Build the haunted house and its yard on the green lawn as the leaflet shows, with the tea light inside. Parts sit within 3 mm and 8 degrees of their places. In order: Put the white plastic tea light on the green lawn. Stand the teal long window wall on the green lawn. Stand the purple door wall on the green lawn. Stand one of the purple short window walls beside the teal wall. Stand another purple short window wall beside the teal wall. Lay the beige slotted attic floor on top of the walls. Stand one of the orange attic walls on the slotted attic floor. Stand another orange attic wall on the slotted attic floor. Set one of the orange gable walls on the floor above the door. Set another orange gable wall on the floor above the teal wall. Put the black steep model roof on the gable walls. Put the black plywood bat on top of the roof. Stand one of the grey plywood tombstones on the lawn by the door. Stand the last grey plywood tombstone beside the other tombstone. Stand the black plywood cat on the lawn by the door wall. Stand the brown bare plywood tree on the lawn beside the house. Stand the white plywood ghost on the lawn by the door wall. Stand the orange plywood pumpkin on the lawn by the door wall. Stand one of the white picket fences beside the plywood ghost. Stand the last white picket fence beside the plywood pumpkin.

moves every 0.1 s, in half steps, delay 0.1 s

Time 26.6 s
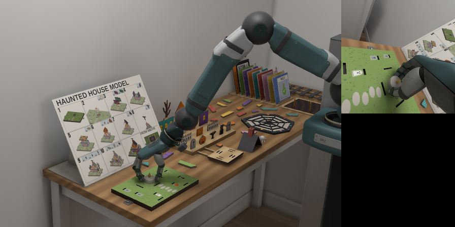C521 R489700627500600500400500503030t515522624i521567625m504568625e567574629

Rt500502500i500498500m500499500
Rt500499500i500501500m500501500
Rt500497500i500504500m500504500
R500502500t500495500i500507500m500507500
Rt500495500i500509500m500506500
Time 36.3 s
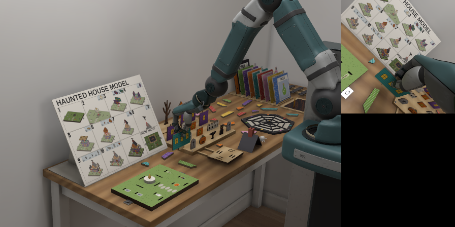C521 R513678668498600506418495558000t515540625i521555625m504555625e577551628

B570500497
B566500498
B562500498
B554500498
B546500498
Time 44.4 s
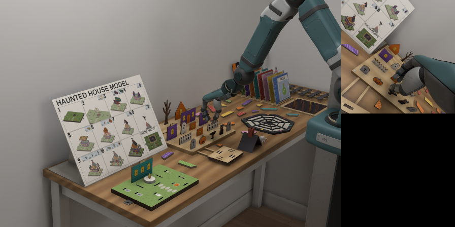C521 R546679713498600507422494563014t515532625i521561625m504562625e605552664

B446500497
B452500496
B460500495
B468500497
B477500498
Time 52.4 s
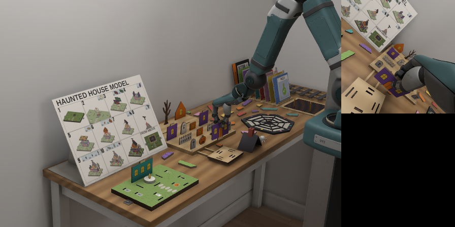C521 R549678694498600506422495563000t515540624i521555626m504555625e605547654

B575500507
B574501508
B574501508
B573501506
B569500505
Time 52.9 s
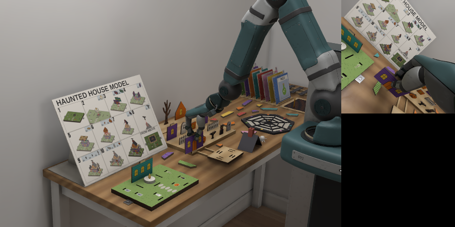C521 R524678661498600506421495561000t515540624i521555626m504555625e581547623

B565500506
B560500506
B555500506
B548500505
B541500504
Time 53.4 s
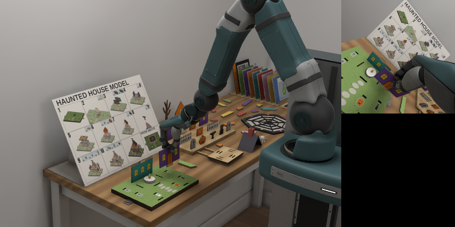C521 R504678634498600506420495559000t515540624i521555626m504555625e561547596

Rt500509498m500496498 B533500504
B524500503
B515500502
B507500501
hold
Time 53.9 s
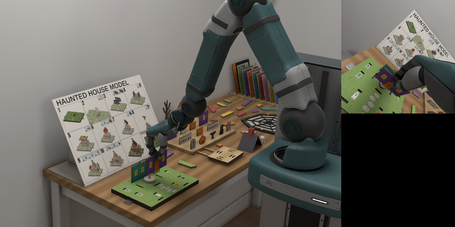C521 R495678622498600506419495558000t514540625i521554625m504554625e551547583

hold
R503514501
R504530503497502499500
R504538503
R504536503498502501500
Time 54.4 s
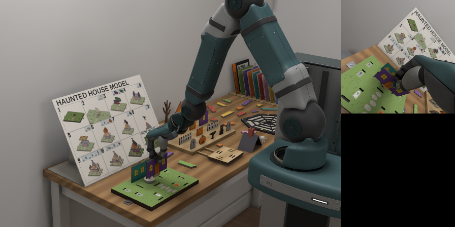C521 R495682622498600505420496559000t514540625i521554625m504554625e549549584

R504528500
R503520501
R500512500
R500508500
R500502500500500500500
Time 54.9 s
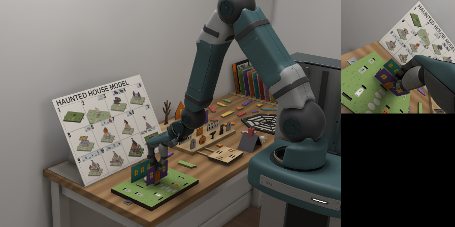C521 R496688623498600505420496560000t514540625i521554625m504554625e545553588

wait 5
R499500498
hold
hold
hold
R502502499t501510496i500495498m501497498
R502504499
R502508499
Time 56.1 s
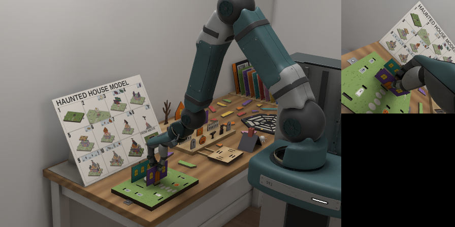C521 R496688622498600505420495560000t515540625i521554625m504554625e545553588

R500508500
R500510500
R500510500
R500512500
R500510500
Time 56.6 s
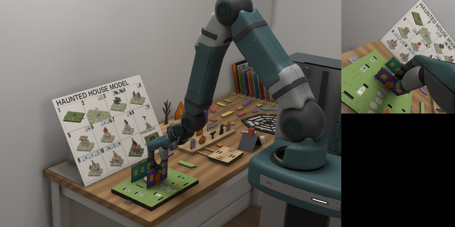C521 R496690622498600505420496560000t515540624i521555625m505555625e543555589

R500506500
hold
hold
hold
R500500500
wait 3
R500500500
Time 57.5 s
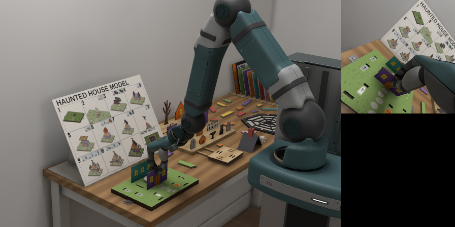C521 R496691622498600505420496560000t515540625i521555625m505555625e543556589

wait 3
Rt501507498i499496498m500498499
Rt500502500i500499500m500499500
Rt500499500i500501500m500501500
Rt500497500i500503500m500503500
Rt500494500i500505500m500506500
Rt500493499i500506500m500506500
Rt500495500i500504500m500503500
Rt500498500
R500494500m499500500
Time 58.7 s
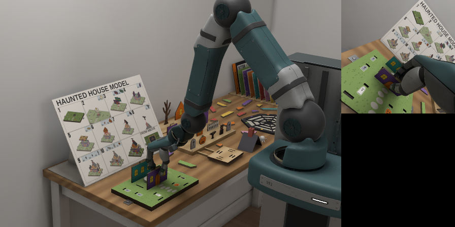C521 R496691622498600505420496560014t515532624i521561625m505561625e542556589

R499476498500498500500
R499458498504494500500
R500458496512486497500
R500470496517478494500
R498482496521474492500
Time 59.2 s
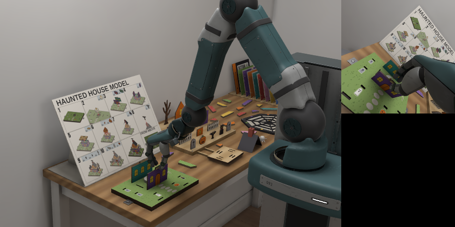C521 R496685622498600509417494556014t515532625i521562625m504561625e546551586

R498490496522472491500
R500494496522472491500
R500494496523474493500
R500494496523474493500
R500494496523474493500
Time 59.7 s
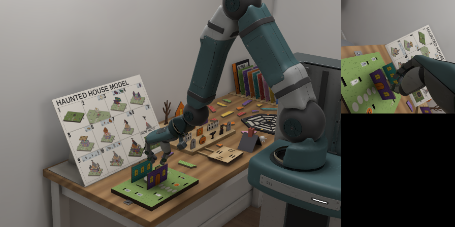C521 R496681622501596528406491533014t515532625i521562625m504561625e548549583

R500496496522474491500
R501496497522476491500
R501494497525476492500
R500494496523476493500
R500496496519480493500
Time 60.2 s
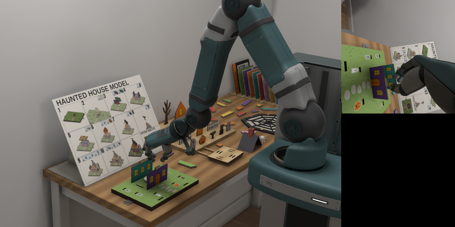C521 R496680622499588548401494509014t515532625i521562625m504561625e547549582

R501498497515486495500
R500498500512490497500
hold
R500500500502498499500
hold
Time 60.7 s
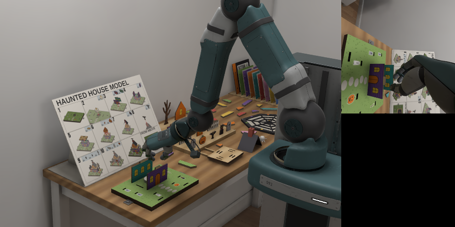C521 R496679622496581558400497497014t515532625i521562625m504561625e546550582

hold
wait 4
B501500499
B510500494
B525500485
B541499476
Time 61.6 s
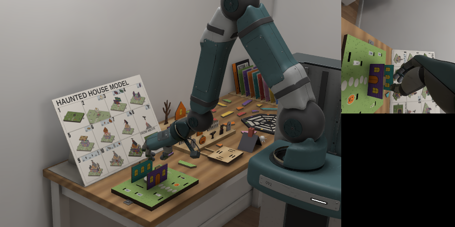C521 R495679622496582558400497498014t515532625i521562625m504561625e546550581

R498500496502500499500 B552499470
B555498468
B551499470
B541499476
B526500486
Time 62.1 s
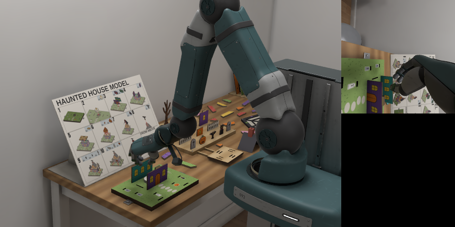C521 R485679611503581558400498508014t515532625i521562625m504561625e532550567

R501500502 B510500490
B499500484
R502500503 B496500467
B496500449
R499500498 B497500440
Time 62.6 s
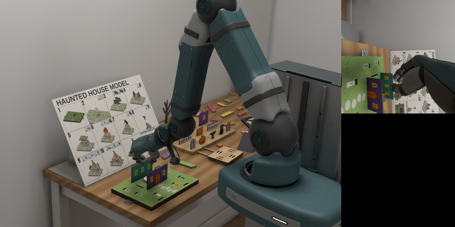C521 R489679616507581558401498516014t515532625i521562625m504561625e530550566

B497500440
R501500502 B497500448
R500500500 B498500464
B499500483
hold
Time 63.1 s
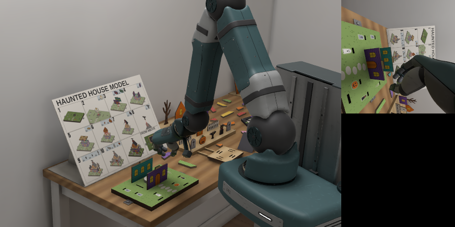C521 R504679631517581556406498533014t515532625i521562625m504561625e537550575

R499500499
hold
hold
hold
R501496520500502500500t500499500i500501500m500501500
R501492542500506500500
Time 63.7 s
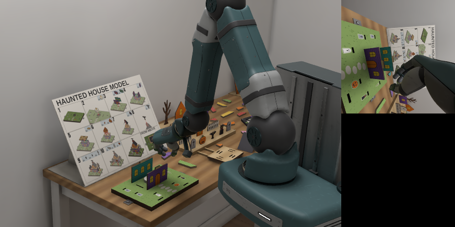C521 R504679631517581556405498533014t515532625i521562625m504561625e537550576

R501492572500510500500m500501500
R500496591500512500500
R501498602500512500500
R502500603500512500500
R503498602500510500500
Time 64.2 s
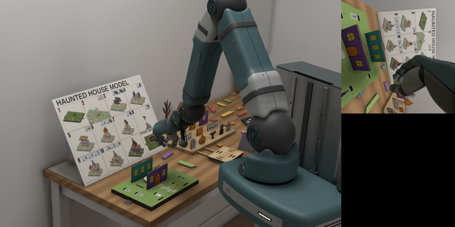C521 R504678649522581554408498540016t515531625i521563625m504562625e538553581

R503498602501510499500
R503498602503508500500
R504500602501508501500
R504500602500508500500
R504500602500508500500
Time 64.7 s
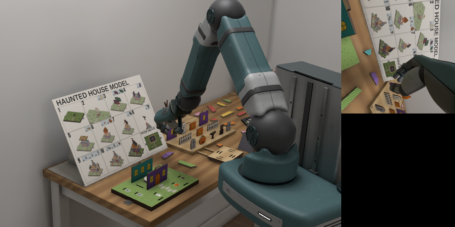C521 R505678676526581552412498548016t515531625i521563625m504562625e539561591

R502500603501508501500
R502500603501506501500
R502498600501506501500
R502502598501506501500
R503518590
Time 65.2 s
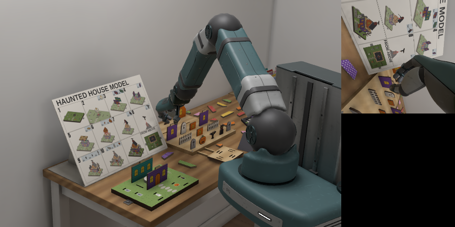C521 R506678702530581550416498554016t515531625i521563625m504562625e539574602

R500536576501504499500
R500550547
R499552518
R499542501
R499528499
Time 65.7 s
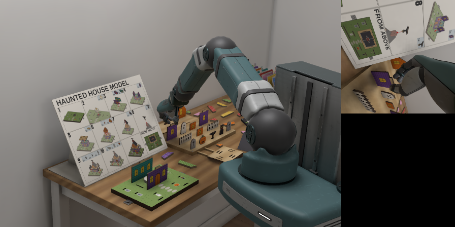C521 R507687718531581549417498556016t515531625i521563625m504562625e539591610

R499514499
hold
hold
Rt501506500i500495500m500495500
R499500499500500500500
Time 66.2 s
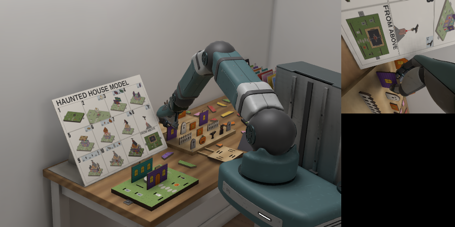C521 R507690718531581549417498556016t515531625i521562625m504562625e539594611

Rt500506500i500495500m500495500
Rt500505500i500495500m500495500
Rt500505500i500495500m500495500
Rt500505500i500494500m500495500
Rt500504498i500498499m500499499
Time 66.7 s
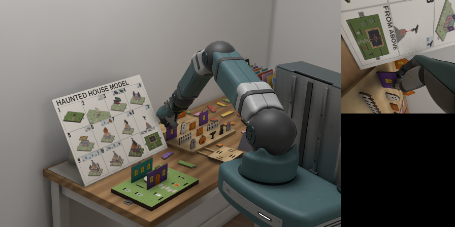C521 R506690718531581549417498556001t515538625i521555626m504555626e538594611

Rt501508497i499496498m501499499
Rt501512495i499495497m501498498
Rt501511496
Rt501510497i500494498
Rm500496498
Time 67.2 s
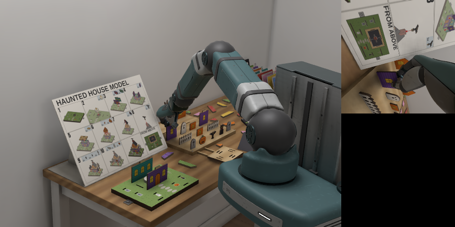C521 R506691718531581549417498556000t515540624i521555625m504555625e538594611

R500496500
R500476500
R498454496
R490440469500496500500
R481444438500494500500
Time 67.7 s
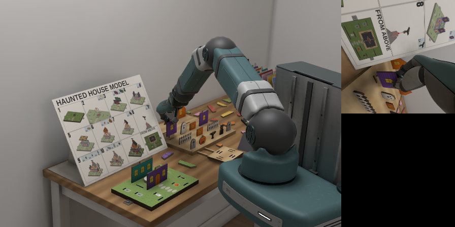C521 R506684717531581549417498556000t515540624i522555626m504555625e539590610

R473460415500492500500
R470478401499490499500
R467488395499488499500
R465490394499488499500
R467490395500488500500
